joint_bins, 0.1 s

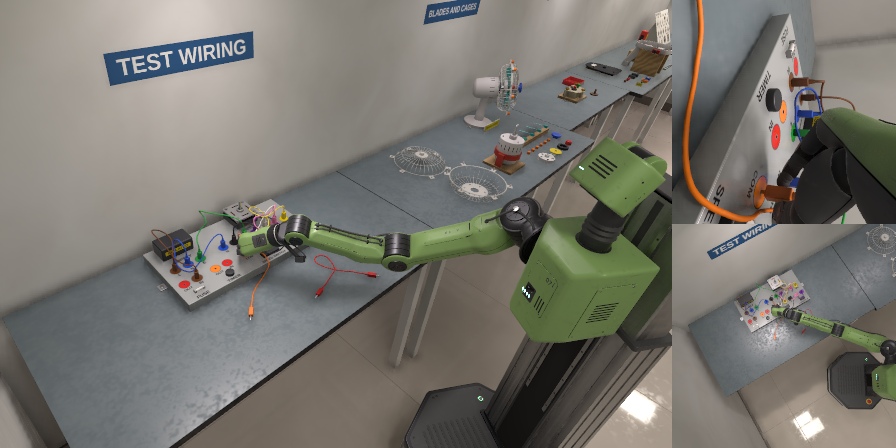R joints 46 25 57 -50 -41, 718 -497 55, 19 -72 -67, 97 25 0, 5, tips 9 34 123, 15 63 126, 7 45 63, -10 43 56. Torso joints 538. Base. Camera 771 548 957, -24 -76 -61, -97 23 9

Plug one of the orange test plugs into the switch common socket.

128 129 130 129 130 16 130 127 128 128 128 128 128 127 131 128 128 132 128 128 128 128
